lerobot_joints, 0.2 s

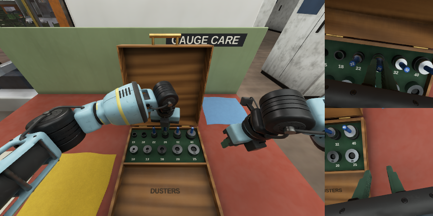R joints 123 61 -98 135 -99 81 -115, 406 -234 151, 26 4 -96, 17 -99 1, 34. L joints 99 9 -79 84 -113 93 -113, 531 -12 86, 17 -2 -99, -9 -100 0, 12. Torso joints 446. Base. Head 0 41. Camera 175 0 518, 75 0 -66, 0 -100 0
{"right_j1.pos": 122.8, "right_j2.pos": 60.9, "right_j3.pos": -98.0, "right_j4.pos": 135.0, "right_j5.pos": -99.4, "right_j6.pos": 81.2, "right_j7.pos": -114.7, "right_grip.pos": 31, "left_j1.pos": 98.7, "left_j2.pos": 9.0, "left_j3.pos": -79.4, "left_j4.pos": 83.6, "left_j5.pos": -113.0, "left_j6.pos": 92.9, "left_j7.pos": -113.1, "left_grip.pos": 11, "t1.pos": 446.4, "forward.pos": 0.0, "left.pos": 0.0, "turn_left.pos": 0.0, "pan.pos": 0.1, "tilt.pos": 41.3}

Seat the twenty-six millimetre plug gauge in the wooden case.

{"right_j1.pos": 122.7, "right_j2.pos": 60.8, "right_j3.pos": -98.0, "right_j4.pos": 134.9, "right_j5.pos": -99.4, "right_j6.pos": 81.1, "right_j7.pos": -114.8, "right_grip.pos": 31, "left_j1.pos": 98.3, "left_j2.pos": 9.0, "left_j3.pos": -79.7, "left_j4.pos": 83.4, "left_j5.pos": -113.3, "left_j6.pos": 92.4, "left_j7.pos": -113.2, "left_grip.pos": 0, "t1.pos": 446.4, "forward.pos": -0.2, "left.pos": -0.1, "turn_left.pos": 0.0, "pan.pos": 0.2, "tilt.pos": 41.3}
